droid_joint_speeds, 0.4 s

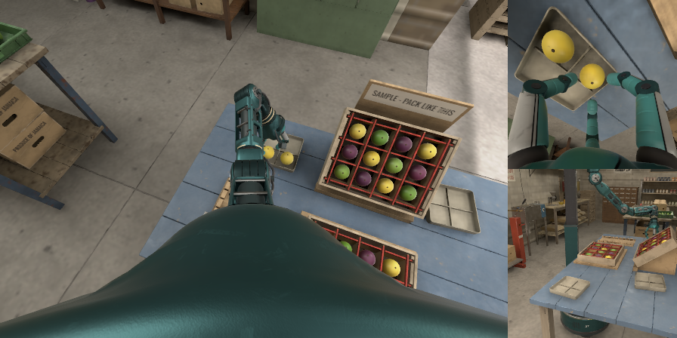R joints -1 39 56 -40 -100 -88, 578 -62 77, 0 0 -100, 12 99 0, 53, tips 0 -35 153, 30 17 152, -30 17 152. Torso joints 773. Base. Camera 94 -1 799, 47 -1 -88, -1 -100 0

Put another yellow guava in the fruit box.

[0.01, 0.01, -0.28, 0.02, 0.21, 0.17, 0.60, 0.000, -0.008, 0.001, 0.008, 0.005, 0.000, -0.008, 0.005, 0.000, 0.000, 0.000, 0.000, 0.000]
